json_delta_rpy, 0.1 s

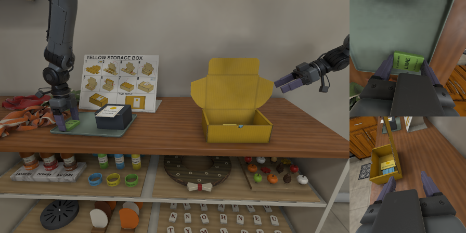R 339 -196 167, 9 84 -53, 99 -11 1, 70. L 258 705 21, 1 0 -100, -99 14 -1, 75. Base. Camera -456 219 383, 91 4 -41, 4 -100 -1

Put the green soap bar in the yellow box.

{"left": {"position": {"x": 0.0, "y": 0.1, "z": 17.0}, "grip": 0.76}}
